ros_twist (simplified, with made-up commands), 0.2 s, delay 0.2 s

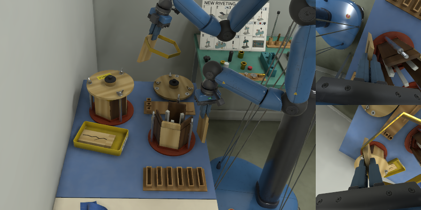R 590 -135 362, 28 4 -96, -77 60 -20, 10. L 327 145 173, 0 1 -100, 94 35 0, 7. Base. Camera 448 1274 1149, 5 -76 -64, -99 -11 5

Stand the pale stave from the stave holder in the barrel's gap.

right_twist: {linear: {x: 0.000, y: 0.000, z: 0.000}, angular: {x: 0.00, y: 0.00, z: 0.00}}
right_gripper: {position: 0.000}
left_twist: {linear: {x: 0.085, y: -0.024, z: -0.020}, angular: {x: -0.01, y: -0.03, z: 0.02}}
left_gripper: {position: 0.000}
cmd_vel: {linear: {x: 0.000, y: 0.000}, angular: {z: 0.00}}
